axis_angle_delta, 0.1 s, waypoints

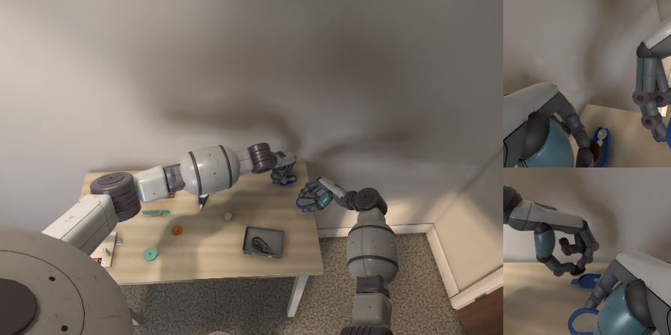R 713 -230 48, -28 66 -70, 92 39 0, 18, tips 24 29 153, 22 87 155, 8 46 85. L 797 -129 52, 1 0 -100, -92 39 -1, 0, tips 24 -46 133, 28 -70 135, 9 -55 79. Base. Camera 45 -230 1171, 56 17 -82, 27 -96 -1

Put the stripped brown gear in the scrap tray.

right position: 0.0 0.0 -0.1; rotation: -0.10 0.70 -0.70 0.2; gripper: 0.3; thumb: 0.2 3.5 -1.1; index: 0.7 -3.7 -1.3; middle: 0.0 0.1 -0.1
left position: -2.5 0.1 1.1; rotation: 0.01 0.06 -1.00 3.9; thumb: 0.1 -0.5 -0.2; index: 0.1 0.5 -0.2; middle: 0.0 0.0 0.0
base: 0.0 0.0 0.0
